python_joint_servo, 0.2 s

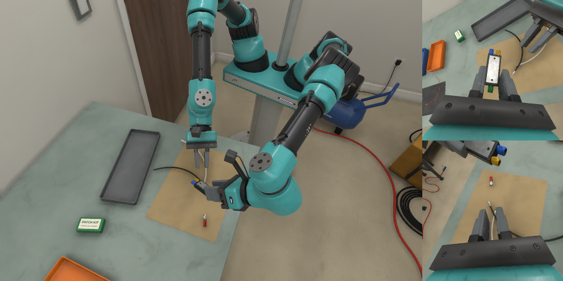R joints -19 52 83 59 1 93, 760 56 90, 65 48 -59, 62 -78 5, 17. L joints 0 61 40 38 72 59, 842 153 147, 17 -83 -54, -90 9 -42, 27. Camera 1128 330 773, -53 -34 -78, -55 83 0
right.servo_j([-0.339, 0.906, 1.450, 1.034, 0.023, 1.625])
right.gripper.move(0.017)
left.servo_j([0.008, 1.061, 0.700, 0.671, 1.258, 1.037])
left.gripper.move(0.027)

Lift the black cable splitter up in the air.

right.servo_j([-0.367, 0.917, 1.499, 1.039, -0.116, 1.746])
left.gripper.move(0.000)
